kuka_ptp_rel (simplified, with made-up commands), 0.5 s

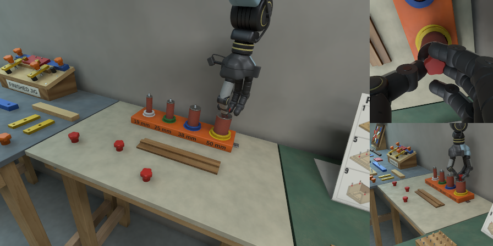R joints 43 44 4 88 -4 48 -6, 627 -491 140, 0 -1 -100, 85 -53 1, 20, tips 0 -18 174, 30 5 173, 0 26 179, -30 8 173. Torso joints 571. Camera 49 -370 384, 87 2 -49, 9 -99 12

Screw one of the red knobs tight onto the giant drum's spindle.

PTP_REL {A1 0.09, A2 0.02, A3 0.04, A4 -0.03, A5 0.02, A6 0.02, A7 -0.07}
GRIP(22.0)
SET_thumb({thumb_x 0.0, thumb_y -21.4, thumb_z 10.2})
SET_middle({middle_x 0.0, middle_y 21.4, middle_z 6.9})
SET_ring({ring_x 0.0, ring_y 1.1, ring_z 0.0})
